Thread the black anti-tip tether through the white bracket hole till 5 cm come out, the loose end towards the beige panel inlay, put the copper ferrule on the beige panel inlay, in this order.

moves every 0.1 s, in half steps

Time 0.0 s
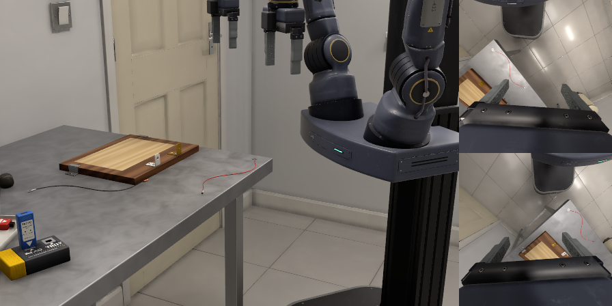C518 R494560671500600500538500408110e556491719 L527560574500600500539500408110e604491574

R502498500 L502498500
R498502498500496502500 L496502502
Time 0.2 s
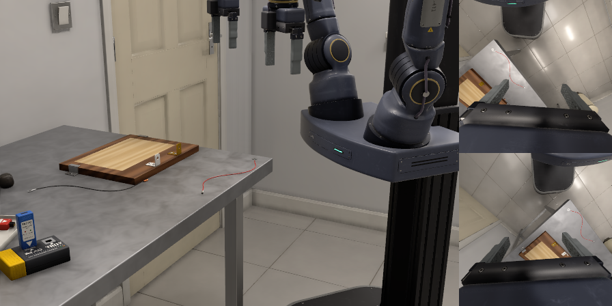C518 R494560671500600500539500408110e556491719 L526560574500600500539500408110e604491574

R493508493502490504492 L488510503500498502492
R482520484505478509500 L472522503500494504500
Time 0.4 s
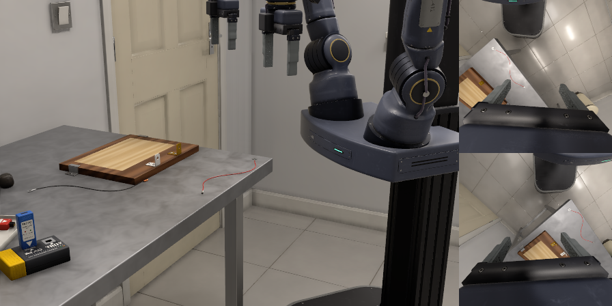C518 R493561670498600501543501410102e555491718 L525561574500600500540500408102e603491574

R469530473507466515491 L455532503500490504494
R460538464506456519500 L441540506500490504500
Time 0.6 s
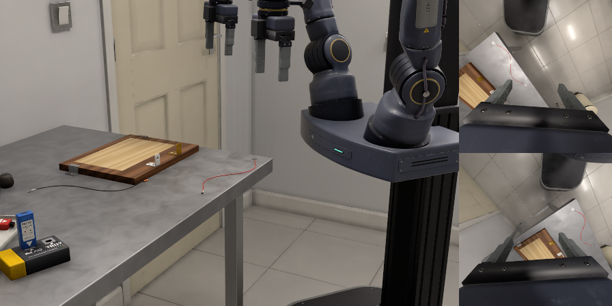C518 R489565667492600503555506417095e552491717 L519565574499600500543500410096e599492573

R456542461504450521494 L435544507499488506493
R456542461504450521500 L435546507499488508500
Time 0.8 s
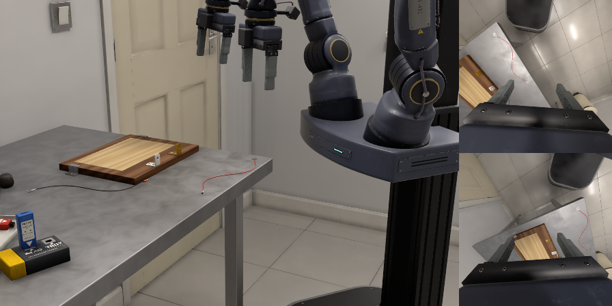C518 R484570663485599502569512428089e549492714 L512570575497600499547501412089e592493574

R456540459502450522494 L435546505499488508494
R454540457500448522500 L435544505497488506500
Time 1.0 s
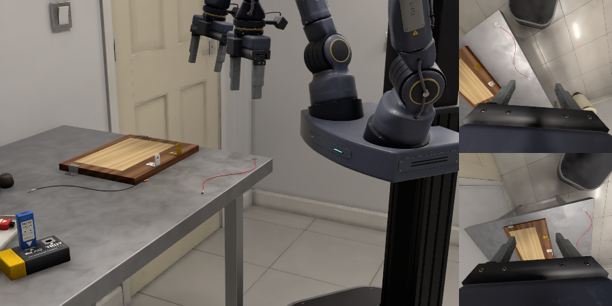C518 R479574658477597499579518442083e546492712 L505575575495600499551502414083e585494574

R454540457498448522493 L435544505497488506493
R454542455496448522500 L433546507497488508500
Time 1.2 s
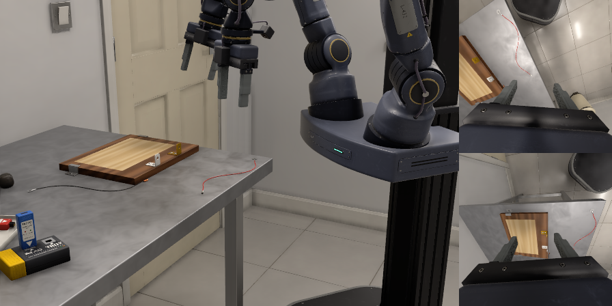C518 R474579654471595494587524458076e542493711 L498580576493600497555502416076e578497575

R456540455494448521494 L435546507499488508494
R459540453492446521500 L435546507499488506500
